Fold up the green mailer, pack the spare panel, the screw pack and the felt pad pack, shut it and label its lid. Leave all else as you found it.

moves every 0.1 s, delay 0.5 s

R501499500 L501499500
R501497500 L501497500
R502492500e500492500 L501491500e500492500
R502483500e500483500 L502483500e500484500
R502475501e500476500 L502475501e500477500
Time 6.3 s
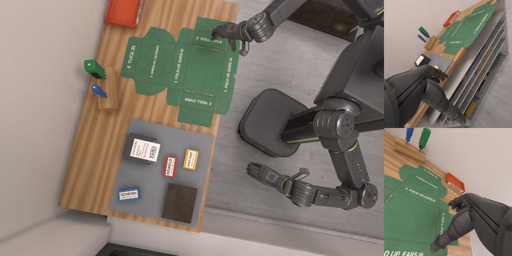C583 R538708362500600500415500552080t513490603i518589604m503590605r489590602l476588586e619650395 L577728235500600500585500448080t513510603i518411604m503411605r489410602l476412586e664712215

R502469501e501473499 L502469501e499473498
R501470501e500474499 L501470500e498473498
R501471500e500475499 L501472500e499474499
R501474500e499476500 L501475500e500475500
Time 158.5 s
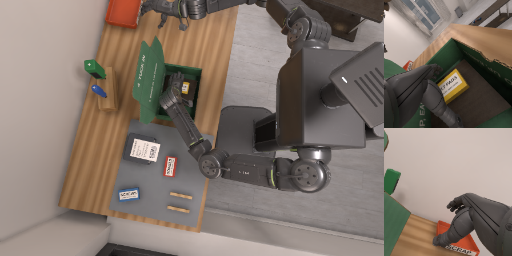C583 R465709388441580490423448537068t513499604i518580606m504580606r489580602l477578591e581693408 L492752328500600500484500401080t513530591i518391591m503391592r489397592l473402578e527703244

L503468470509487502500t500499500i501500500m500499500e503502456
L503482466510484502500t500498501i500502502m500501501
L504491464511483502500t500495503i500504503m500503502
L504496464511483502500t500501500i499500500m500501501
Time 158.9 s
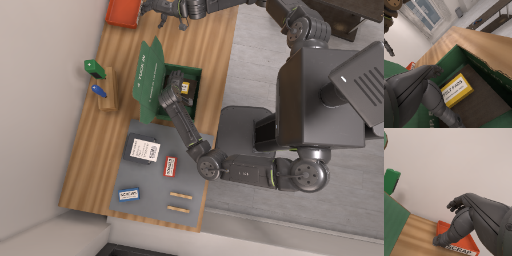C583 R465709388441580490423448537068t513499604i518580606m504580606r489580602l477578591e581693408 L492743328500600500485500401080t513527593i518394594m503395595r490394592l475398574e525701242

L504497463511483503500i500499499
L504497464511483503500
L504497464511483503500t500501499
L503497464511483502500
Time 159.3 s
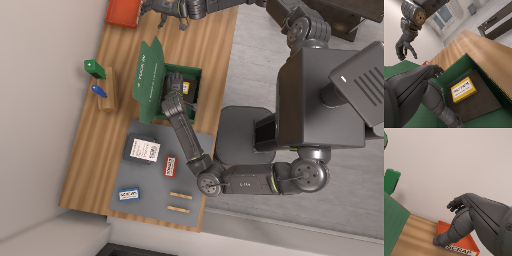C583 R465709388441580490423448537068t513499604i518580606m504580606r489580602l477578591e581693408 L493730319496599509500509400080t513525594i518396594m503394595r490395593l475399574e526701227

L504497464511483502500
L504497464511483503500
L504497464511483503500
L504497465511483503500
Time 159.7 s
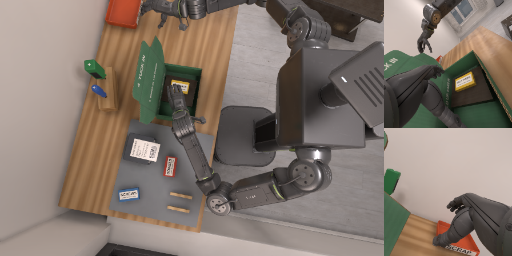C583 R465709388441580490423448537068t513499604i518580606m504580606r489580602l477578591e581693408 L494728307489597521520523405080t513526594i518397595m503396596r490395593l475399574e535706210

L504497465511483503500
L503498472508486503500
L502498483
L501499493502497501500
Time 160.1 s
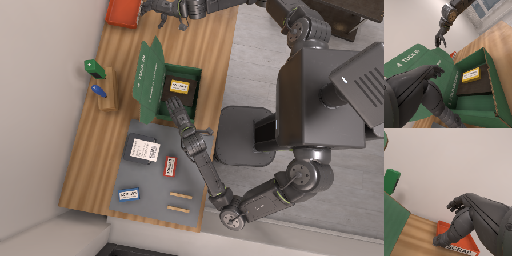C583 R465709388441580490423448537068t513499604i518580606m504580606r489580602l477578591e581693408 L494727296482594530537535414080t513526594i518396595m503396596r490395593l475399574e548709197

hold
hold
hold
L500500494499493498500
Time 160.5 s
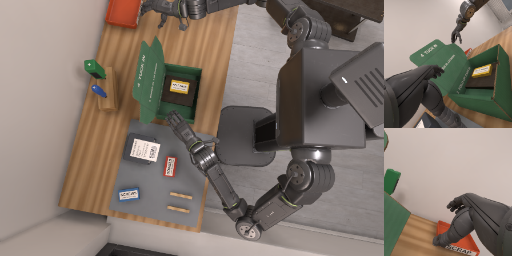C583 R465709388441580490423448537068t513499604i518580606m504580606r489580602l477578591e581693408 L495726284471588538552548429080t513526594i518396595m503396596r490395593l475399575e562711189

L497500487499486496500
L493499477501481497500
L489499468502480499500
L487500461503479500500
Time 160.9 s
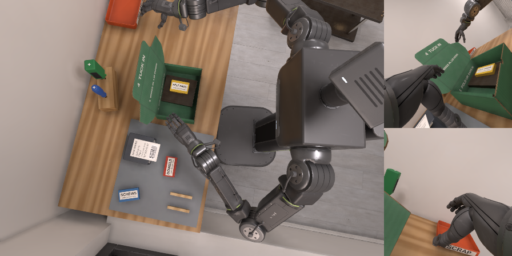C583 R465709388441580490423448537068t513499604i518580606m504580606r489580602l477578591e581693408 L495726281469586539555550433080t513526594i518396595m503396596r490395593l475399575e564712188

L486500459503479501500
L483500457502478500500
L479500455501479500500
L472501453500480497500
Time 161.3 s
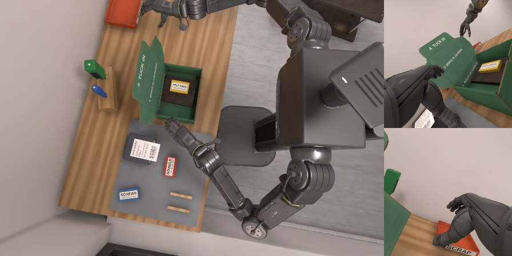C583 R465709388441580490423448537068t513499604i518580606m504580606r489580602l477578591e581693408 L494726277467588535565548441080t513526594i518396595m503396596r490395593l475399575e568715190

L465502453499481495500
L459503454498483492500
L456503456497485490500
L454503457496487489500
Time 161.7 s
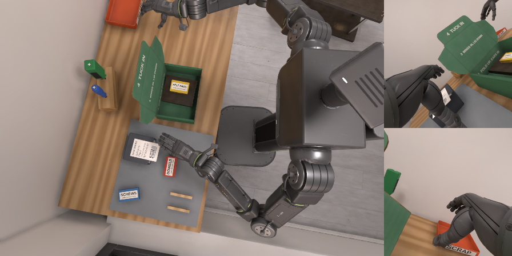C583 R465709388441580490423448537068t513499604i518580606m504580606r489580602l477578591e581693408 L488726263459587528577550461080t513526594i518396595m503396596r490395593l475399575e576717190

L453502458496488488500
L453502458497488488500
L453502458497488488500
L454503458496488489500
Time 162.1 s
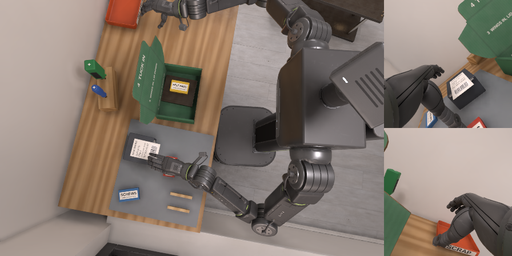C583 R465709388441580490423448537068t513499604i518580606m504580606r489580602l477578591e581693408 L477727246459589518587545480080t513526594i518396595m503396596r490395593l475399575e574717190

L454505458496488488500
L456511460496489487500
L459521465497490487500
L472536475498493487500
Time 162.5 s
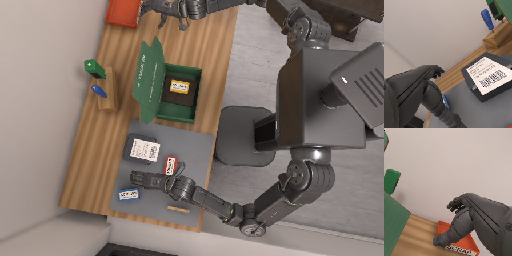C583 R465709388441580491423448537068t513499604i518580606m504580606r489580602l477578591e581693408 L460729231470595509595531492080t513526594i518396595m503396596r490395593l475399575e561713191

L485545487499496488500
L495535495
L499518499
hold
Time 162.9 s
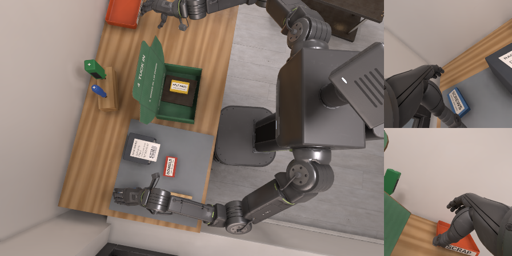C583 R465709388441580491423448537068t513499604i518580606m504580606r489580602l477578591e581693408 L444731216485599502599515505080t513526594i518396595m503396596r490395593l475399575e545706196

L501500499500500500500
hold
hold
L500507500t500499501i500502502m500503502r500504502l501503503
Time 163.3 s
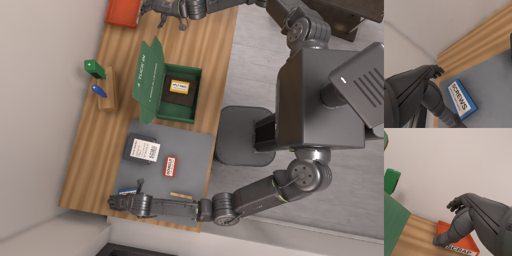C583 R465709388441580491423448537068t513499604i518580606m504580606r489580602l477578591e581693408 L437745209500600501599500511080t513526594i518396595m503396596r490395593l475399575e536702204

L500515500t500497502i500504503m500505503r500506504l501505504
L499520501t500497502i500504503m500505503l501505504
L499520501t500497503i500505504m500505504r500505503l500504504
L500514500t500497502i500505503m500504503r500505503l500504504
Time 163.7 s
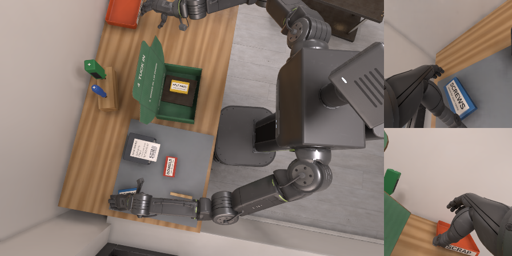C583 R465709388441580490423448537068t513499604i518580606m504580606r489580602l477578591e581693408 L437746209500600501599500512080t513526594i518396595m503396596r490395593l475399575e535702205

Lt500497502i500506504m500505503r500505503l500506505
Lt500497501i500507504m500506503r500504503l500504503
Lt500496502m500505503r500504503l500505504
L501499500i500507503m500505503r500505503l500505503
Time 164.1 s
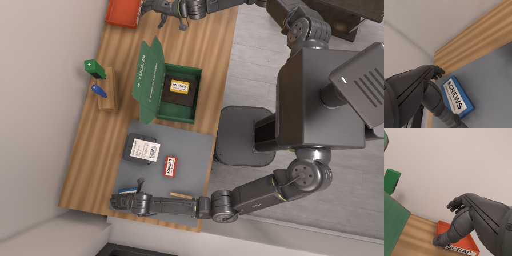C583 R465709388441580490423448537068t513499604i518580606m504580606r489580602l477578591e581693408 L436751209500600501599500511080t513523596i518399597m503400599r490399596l476403579e535703206

Lt500497502i500506502m500505501r500506502
Lt500496502i500505502m500506501r500506501
Lt500496502m500505500r500505500
Lt500498501i500497499m500506500r500505500
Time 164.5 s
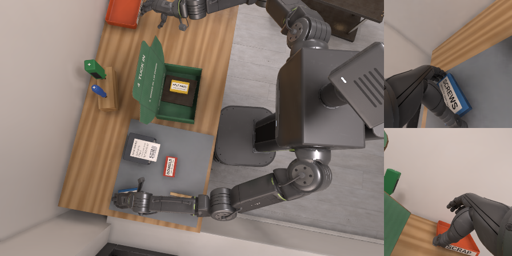C583 R465709388441580490423448537068t513499604i518580606m504580606r489580602l477578591e581693408 L436754209500600501599500512080t513519598i518405602m503405602r490405599l476409583e534703208

Lt500501499m500505500r500505500
Lt500496501i500502500m500501500r500501500l500503502
Lt499489503i500506502m500501501r500501500l500504502
Lt499482505i500507502m500502501r500501500
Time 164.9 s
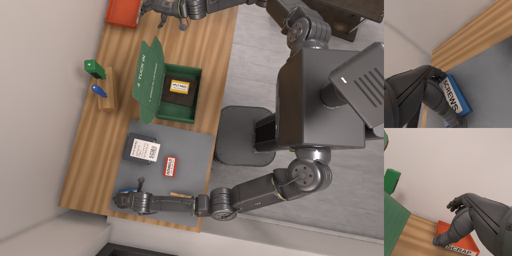C583 R465709388441580490423448537068t513499604i518580606m504580606r489580602l477578591e581693408 L436754209500600501599500512080t513516600i518412604m504411605r490410602l476413586e534703208

L501496500m500504501r500502501
L501476500500504500500r500503501
L502454500500509500500m500505500r500504501
L508441505500514501500t500486503i500507502r500503501
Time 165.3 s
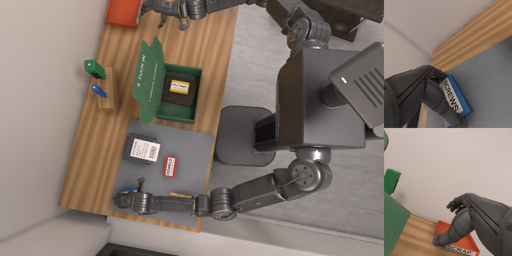C583 R465709388441580490423448537068t513499604i518580606m504580606r489580602l477578591e581693408 L436754209500600501599500512080t514516600i518411604m504415605r490416602l476414587e534703208

L516442512501517503500m500506500
L527455522502520504500
L535471529503521505500
L541484534504522506500t498488502e530511477
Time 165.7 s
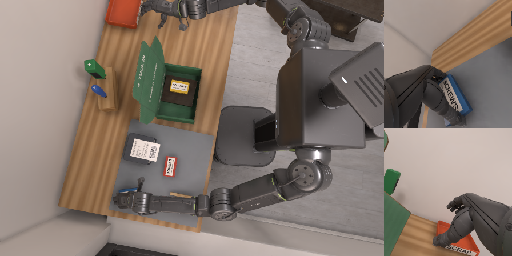C583 R465709388441580490423448537068t513499604i518580606m504580606r489580602l477578591e581693408 L436752209500600500599500510080t513512602i518412605m503414605r490414602l476418588e534703207

L544491536504522507500
L545494537504522507500
L545495538505522506500
L545496538505522506500
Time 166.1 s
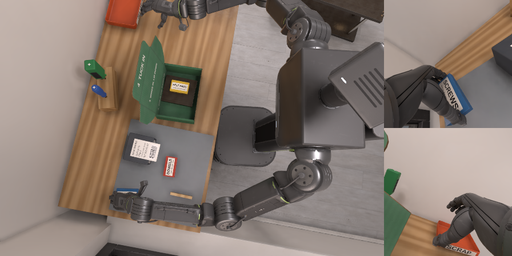C583 R465709388441580490423448537068t513499604i518580606m504580606r489580602l477578591e581693408 L440733213497600501600503491080t514511603i518412605m503414605r490414602l476418588e538701199

L545496538505522507500
L545495538504522507500
L545495539504523506500t497490502i500509503m500508501
L542496542504523505500
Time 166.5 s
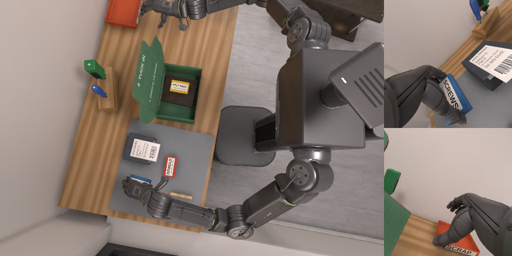C583 R465709388441580490423448537068t513499604i518580606m504580606r489580602l477578591e581693408 L455729226489599506593512466080t514511603i518411604m503414605r490414602l476418588e549705191

L538497546503523505500
L531499552501523503500
L524500558499523502500i500507502m500505500
L517502563498523500500
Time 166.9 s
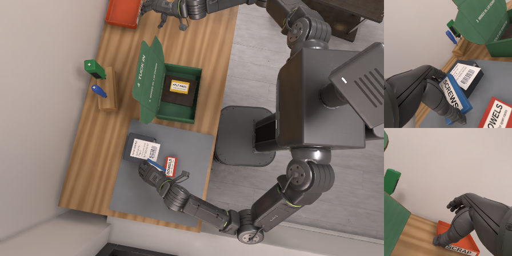C583 R465709388441580490423448537068t513499604i518580606m504580606r489580602l477578591e581693408 L470727240484598514579522443080t514510603i518411604m503413605r490413602l476418588e559708187

L512503567496522499500
L509503568495522498500
L509502568495522498500
L509502568495522499500
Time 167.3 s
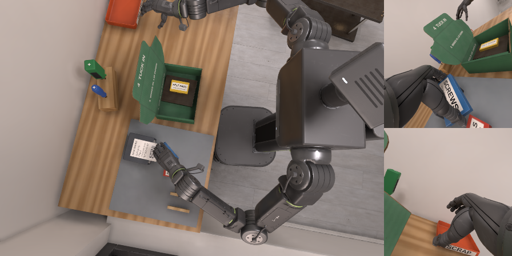C583 R465709388441580490423448537068t513499604i518580606m504580606r489580602l477578591e581693408 L482726254482596521562528427080t513513602i518412605m503415605r490414602l476418588e562710187

L509502568495522499500e462490550
L509503567495522499500e463485552
L509504567495522499500e464480553
L509509566495521499500e465473554
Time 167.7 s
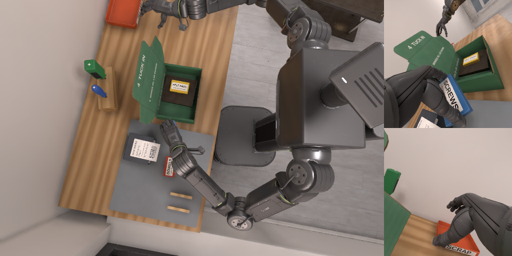C583 R465709388441580491423448537068t513499604i518580606m504580606r489580602l477578591e581693408 L488728279490597521537523410080t512513602i518412605m503415605r490414602l476418588e550713199

L508516561493519499500e471472556
L505533544490514500500t500488502i499507502r500502500e484481549
L504546526489508501500
L502543510492503502500
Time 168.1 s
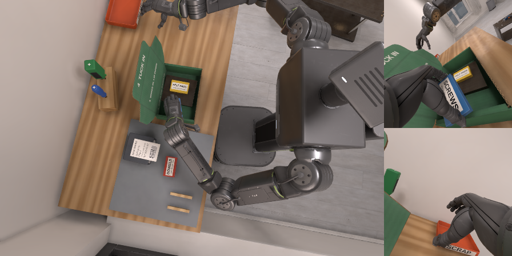C583 R465709388441580491423448537068t513499604i518580606m504580606r489580602l477578591e581693408 L491729304497599516511516402080t512513602i518412605m503415605r490414602l476418588e536710217

L502530502
L501515499t498490502i500509503m501507501r501504501
hold
hold
